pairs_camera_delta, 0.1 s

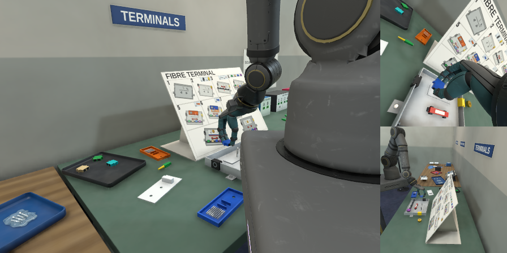R 109 39 618, 3 96 29, -44 -25 87, 21, tips 12 21 105, 21 54 106, 5 55 105. Base. Camera 292, -5 -96 -27

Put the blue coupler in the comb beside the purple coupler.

position x=+77 y=+1 z=-2 rotation rx=-1.1 ry=-8.6 rz=-2.4 grip=-15 thumb thumb_x=+2 thumb_y=+17 thumb_z=-5 index index_x=-2 index_y=-12 index_z=-3 middle middle_x=+0 middle_y=-6 middle_z=-2 | base forward=+0 left=+0 turn_left=+0.0
